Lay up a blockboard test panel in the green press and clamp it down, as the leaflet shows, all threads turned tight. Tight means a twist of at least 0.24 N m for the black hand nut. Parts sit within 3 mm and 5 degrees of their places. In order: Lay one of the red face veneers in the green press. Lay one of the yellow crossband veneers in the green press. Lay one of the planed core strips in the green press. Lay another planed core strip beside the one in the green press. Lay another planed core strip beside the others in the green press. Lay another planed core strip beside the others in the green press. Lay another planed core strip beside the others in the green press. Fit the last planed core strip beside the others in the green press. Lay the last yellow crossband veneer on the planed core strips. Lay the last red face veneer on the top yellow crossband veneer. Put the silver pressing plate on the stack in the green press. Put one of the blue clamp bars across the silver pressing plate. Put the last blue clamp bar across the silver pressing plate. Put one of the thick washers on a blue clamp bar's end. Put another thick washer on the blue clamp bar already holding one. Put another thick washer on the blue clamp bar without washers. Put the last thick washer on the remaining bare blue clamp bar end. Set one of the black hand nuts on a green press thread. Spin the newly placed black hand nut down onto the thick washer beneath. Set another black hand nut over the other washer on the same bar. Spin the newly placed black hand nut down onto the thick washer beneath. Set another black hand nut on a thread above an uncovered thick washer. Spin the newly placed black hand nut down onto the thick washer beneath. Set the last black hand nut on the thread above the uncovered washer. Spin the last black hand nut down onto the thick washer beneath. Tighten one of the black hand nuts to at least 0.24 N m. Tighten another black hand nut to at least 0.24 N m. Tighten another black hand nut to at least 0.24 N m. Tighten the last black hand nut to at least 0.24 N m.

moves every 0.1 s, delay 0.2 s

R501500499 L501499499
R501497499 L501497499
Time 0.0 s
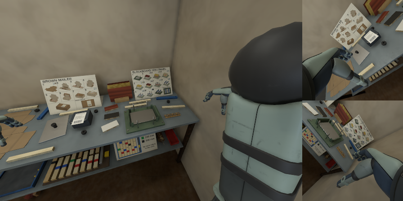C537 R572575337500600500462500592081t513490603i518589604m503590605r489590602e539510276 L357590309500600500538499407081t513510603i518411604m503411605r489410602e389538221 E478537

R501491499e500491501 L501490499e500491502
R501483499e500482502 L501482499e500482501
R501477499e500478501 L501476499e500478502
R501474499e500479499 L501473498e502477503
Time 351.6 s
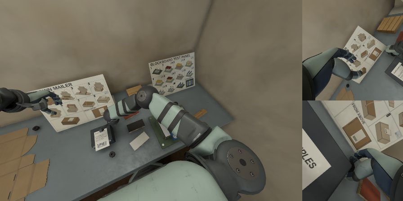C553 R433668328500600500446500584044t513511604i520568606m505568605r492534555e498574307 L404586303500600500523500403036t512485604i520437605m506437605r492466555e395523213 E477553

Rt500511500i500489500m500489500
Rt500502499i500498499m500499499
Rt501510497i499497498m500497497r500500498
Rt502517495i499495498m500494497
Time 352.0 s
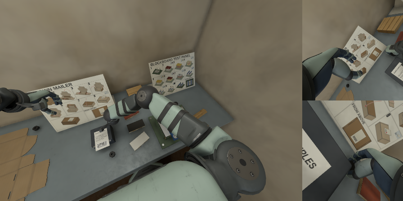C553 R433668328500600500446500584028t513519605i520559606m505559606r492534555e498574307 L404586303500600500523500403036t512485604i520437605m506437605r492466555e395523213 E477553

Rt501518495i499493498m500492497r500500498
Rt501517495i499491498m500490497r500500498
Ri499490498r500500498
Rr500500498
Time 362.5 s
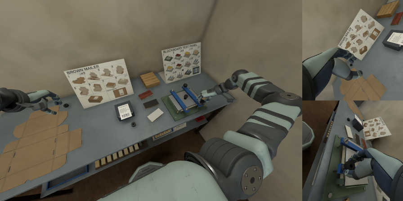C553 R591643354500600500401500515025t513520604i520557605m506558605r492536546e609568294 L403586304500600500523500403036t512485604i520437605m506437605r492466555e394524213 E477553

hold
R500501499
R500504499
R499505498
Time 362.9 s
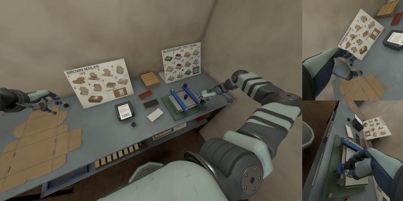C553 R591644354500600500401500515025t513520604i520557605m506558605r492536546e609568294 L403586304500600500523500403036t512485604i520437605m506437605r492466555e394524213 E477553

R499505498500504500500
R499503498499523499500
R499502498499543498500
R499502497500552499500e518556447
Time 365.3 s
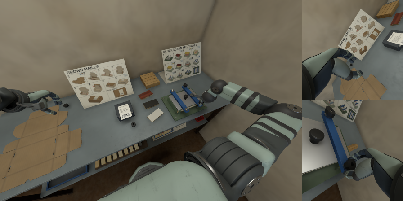C553 R591647354502600499561499579035t511517604i520564606m506564605r492536547e613575288 L403586304500600500523500403036t512485604i520437605m506437605r492466555e394524213 E477553

Rm499507500r500499504
Rr500499504
Rt500498500
hold
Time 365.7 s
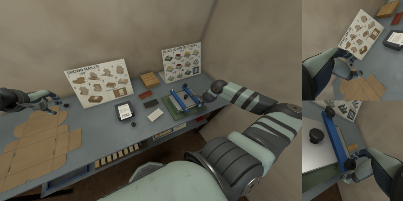C553 R591647354502600499561499579062t513503604i520577605m505578605r492534554e613575288 L403586304500600500523500403036t512485604i520437605m506437605r492466555e394524213 E477553

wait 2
R499497490e504512493
R499496481e505522486
R500496478e505515486
R500496478e505500489
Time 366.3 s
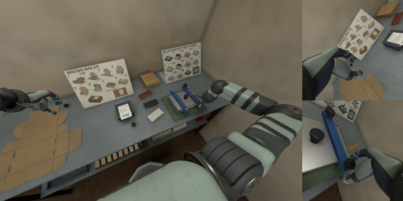C553 R591646353502600499561499579064t512501604i520577605m505578605r492534555e614577286 L403586304500600500523500403036t512485604i520437605m506437605r492466555e394524213 E477553

R498497480e503491494
R496498483i499494501e502489497
R492498490i500494501e501487504
R490499496500500500500e496487511
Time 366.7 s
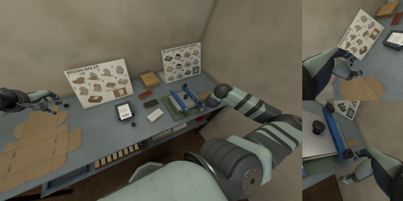C553 R591645344502600500561499579066t512501604i520582605m505578605r492534555e616580280 L403586304500600500523500403036t512485604i520437605m506437605r492466555e393524213 E477553

R490500499i500501500e495488514
R489500500e494490515
R490501501e494494514
R493500502i502503499e496497509
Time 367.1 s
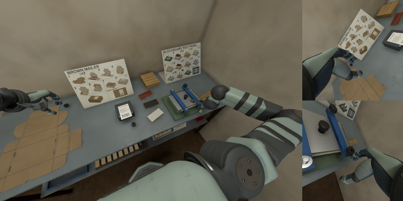C553 R588645342502600500561499579063t512501604i519575606m505578605r492534555e615575284 L403586304500600500523500403036t512485604i520437605m506437605r492466555e394524214 E477553

R496500502e498499505
Ri503504499e499500502
Ri503505500
Ri504506500
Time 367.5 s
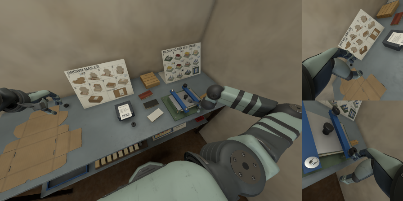C553 R585645342502600500561499579063t512501604i518575605m505578605r492534555e614574287 L403586304500600500523500403036t512485604i520437605m506437605r492466555e394524214 E477553

hold
Ri503506499
R501498502i503507499
R502495503
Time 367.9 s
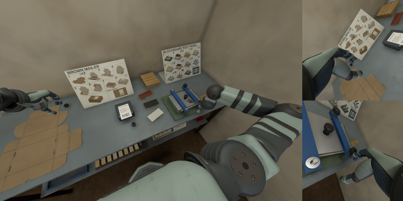C553 R585645343502600500561499579063t512501604i520575606m505578605r492534555e614574288 L403586304500600500523500403036t512485604i520437605m506437605r492466555e394524214 E477553

R502493505i502508499e500498500
R502493505e501498499
R502493504i501511498e500492500 Le501500501
R503492505i501513498e500495500
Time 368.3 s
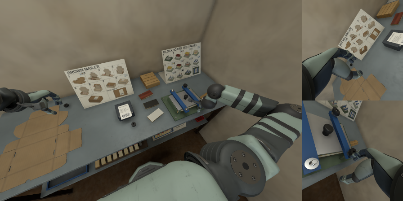C553 R586644343502600499561499579062t512501604i521573606m505578605r492534555e614574287 L403586304500600500523500403036t512485604i520437605m506437605r492466555e394524214 E477553

R504490506i501515497e499489501 Le501501500
R505486509i501515497e499487501 Le502500500
R507483514i501516497e499489501
R509485520i500506499e498493503
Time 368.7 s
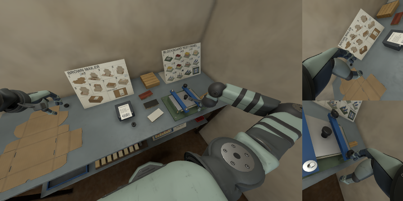C553 R586642344502600500561499579062t512501604i520573606m505578605r492534555e614572287 L403586304500600500523500403036t512485604i520437605m506437605r492466555e394524214 E477553

R510489524500499500500i499494501e498498504
R510496523i499492502e498505504
R508500517i499494501
R504500508
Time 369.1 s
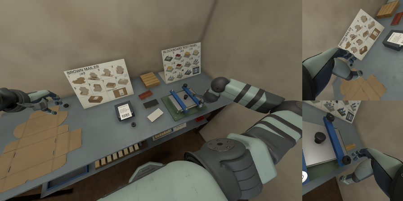C553 R589638350502600499561499579067t512501604i521584604m505578605r492534555e613570287 L403586304500600500523500403036t512485604i520437605m506437605r492466555e394523213 E477553

hold
R500499499
hold
R500500499500498500500
R500500499500492501500
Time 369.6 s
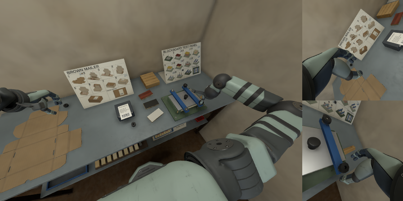C553 R592638355502600499561499579064t512501604i520578605m505578605r492534555e613572288 L403586304500600500523500403036t512485604i520437605m506437605r492466555e394523213 E477553

R500500498500487501500e507484487
R501500498501485500500
R501500499501485501500
R501502498500485501500e504490488
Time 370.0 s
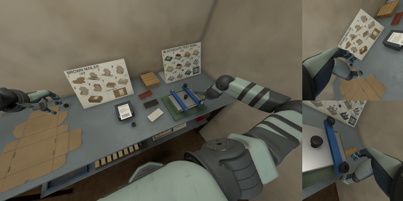C553 R592638355501600499552500586064t512501604i520578605m505578605r492534555e615567285 L403586304500600500523500403036t512485604i520437605m506437605r492466555e394523213 E477553

R500501499501485500500
R500500499501485500500
R500500498501487501500
R500499498501493501500
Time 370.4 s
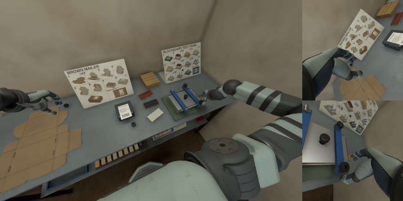C553 R592639356501600500531500595064t512501604i520578605m505578605r492534555e616562279 L403586304500600500523500403036t512485604i520437605m506437605r492466555e394523213 E477553

R500500499
R500505499
R500510499
R500511499
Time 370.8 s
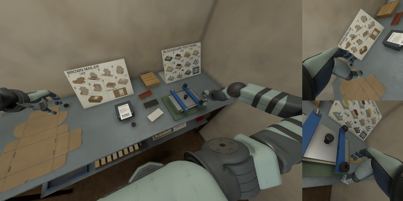C553 R592640356501600501519499598064t512501604i520578605m505578605r492534555e617560276 L403586304500600500523500403036t512485604i520437605m506437605r492466555e394523213 E477553

R502510493
R509505479
R513500468
R510498472
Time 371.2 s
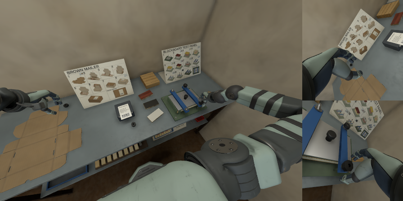C553 R593644354501600500519500598064t512501604i520578605m505578605r492534555e617560277 L403586304500600500523500403036t512485604i520437605m506437605r492466555e394523213 E477553

R502499481
R490500487i500498501
R482500491i501498501e499498503
R474500497
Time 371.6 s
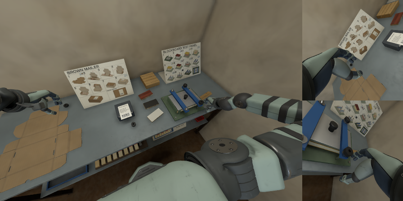C553 R596645344501600501519499598065t512501604i520579605m505578605r492534555e617554270 L403586304500600500523500403036t512485604i520437605m506437605r492466555e394523214 E477553

R470500505i502499500
R474499513500499500500i503504499
R479501518i503506499
R492503520i502503500m505512501
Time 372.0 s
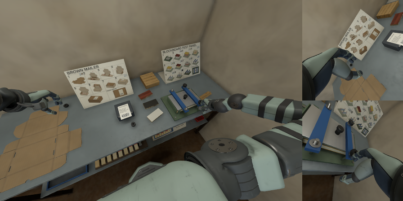C552 R589645343501600501521499598059t512501604i518572606m502574605r492534555e617555273 L403586304500600500523500403036t512485604i520437605m506437605r492466555e393523215 E477553

R507504517i500501500m503514501
R521503509m501514501
R528500500m500509500
R531498491m499504500
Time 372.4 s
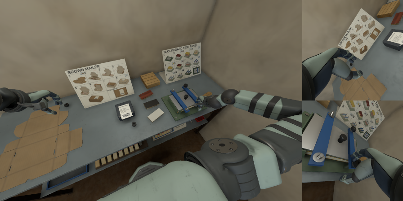C553 R585645348501600501519499598063t512501604i521578605m507576605r492534555e618560277 L403586304500600500523500403036t512485604i520437605m506437605r492466555e395523214 E477553

R525499487m498498500
R516500484i497493501m498494500e499487492
R503500484i498491501m498494500
R491499487i499494501m499495500
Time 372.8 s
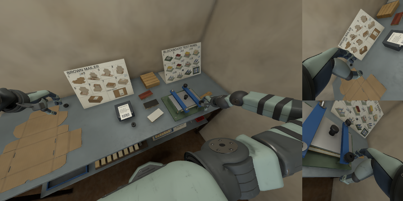C553 R595645347501600501519499598071t512501604i521585604m507584605r492534555e617556271 L403586303500600500523500403036t512485604i520437605m506437605r492466555e394523213 E477553

R481499491i500496501
R475499498
R472500505i502501500
R476500513i502505500
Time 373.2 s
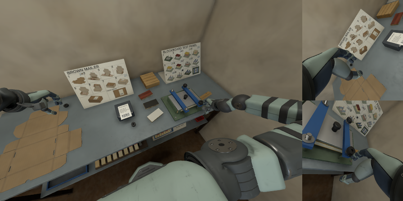C553 R593645342501600500520499598062t512501604i517574606m505578605r492534555e617553270 L403586304500600500523500403036t512485604i520437605m506437605r492466555e394523214 E477553

R481501518i502505499m502507500
R493503519i501503499m502513501
R508504516m503516501
R522503508m502515501
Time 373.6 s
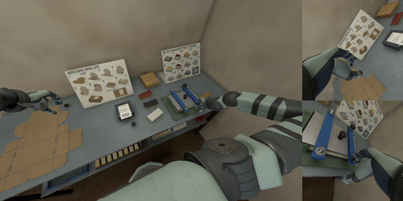C552 R584644346501600502520498598058t512501604i520576606m504567604r492534555e617559277 L403586304500600500523500403036t512485604i520437605m506437605r492466555e394523215 E477553

R529501500m501510500
R530499492m499504500e500485490
R525498487m498497500
R517499484i497493501m498493500
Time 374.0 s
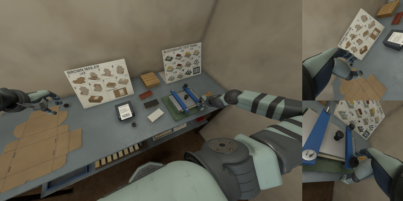C553 R590645349501600501519499598068t513501604i521579605m508586605r492534555e618558274 L403586303500600500523500403036t512485604i520437605m506437605r492466555e394523212 E477553

R504500484i497490502m498493500
R491499487
R481499491i499496501
R475500498
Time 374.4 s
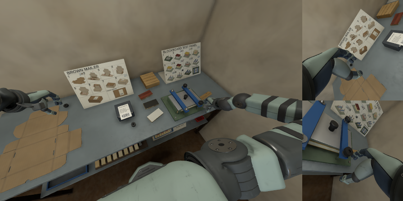C553 R596646344501600500519500598065t512501604i520578605m506580605r492534555e617553270 L403586304500600500523500403036t512485604i520437605m506437605r492466555e394523213 E477553

R472500505i501501500
R476500512i502505500
R481501518i502505500
R493503519m504513501
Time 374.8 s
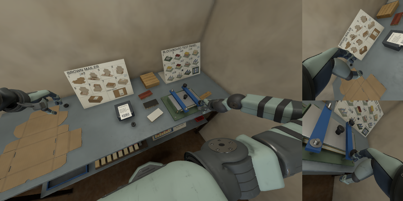C552 R588645343502600501521499598059t512501604i518572606m502572605r492534555e617556273 L403586304500600500523500403036t512485604i520437605m506437605r492466555e393523215 E477553

R508504516m503515501
R521502508m501514501
R528500500m500510500e500488493
R531499492m498505500
